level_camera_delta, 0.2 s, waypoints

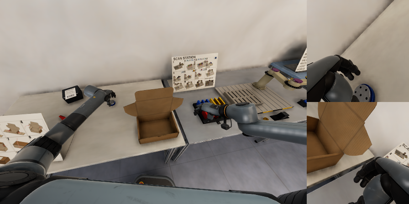R 284 525 329, -5 99 9, -59 -10 80, 44, tips 17 16 124, 26 77 125, 6 77 124, -15 77 121. L -340 626 547, 1 100 0, -8 0 -100, 77, tips 17 0 123, 28 -93 125, 6 -93 124, -17 -93 121. Base. Head 4 50. Camera 666, 0 76 65, 100 0 0

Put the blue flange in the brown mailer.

R500500500500499500500t500500500i500500500m500499501r500499500 L500517500500501500499t500500500i500500500m500500500r500500500 B500500500
